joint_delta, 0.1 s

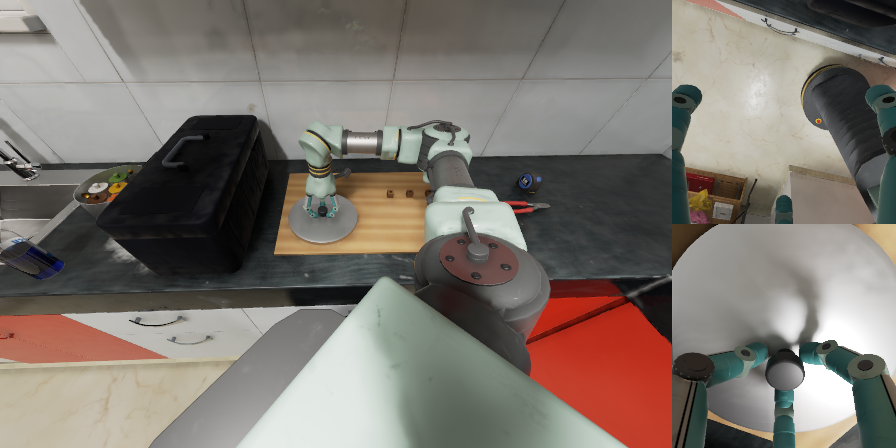R joints 73 67 -78 102 -131 106 48, 452 -410 40, 0 0 -100, -69 72 0, 32, tips 0 -25 146, 20 12 147, -20 12 146. L joints 135 23 -112 63 -104 136 -103, 521 191 435, 0 0 -100, 0 -100 0, 142, tips 0 82 147, 71 -41 147, -71 -41 147. Torso joints 355. Base. Head -48 48. Camera 79 -60 548, 45 -50 -75, -74 -67 0

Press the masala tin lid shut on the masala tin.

R500500500500500500500492t500504500i496498500m504498500 B500500500
